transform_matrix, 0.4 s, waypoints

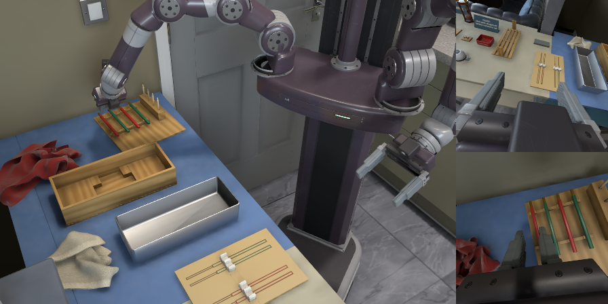R 293 -679 126, -24 -55 -80, -89 46 -5, 26. L 383 230 276, 79 -40 -47, -44 -90 2, 94. Base. Camera 1156 295 971, -66 -38 -65, -50 86 0
right matrix: -0.400 -0.885 -0.237 0.293 -0.697 0.462 -0.549 -0.679 0.595 -0.055 -0.802 0.126; gripper: 0.026
left matrix: 0.428 -0.439 0.790 0.383 -0.191 -0.898 -0.396 0.230 0.883 0.018 -0.468 0.276; gripper: 0.094
base: 0.000 0.000 0.000

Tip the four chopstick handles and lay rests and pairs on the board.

right matrix: -0.304 -0.917 -0.260 0.268 -0.688 0.400 -0.606 -0.735 0.659 -0.005 -0.752 0.082; gripper: 0.025
left matrix: 0.427 -0.438 0.791 0.383 -0.191 -0.899 -0.395 0.230 0.884 0.018 -0.468 0.277
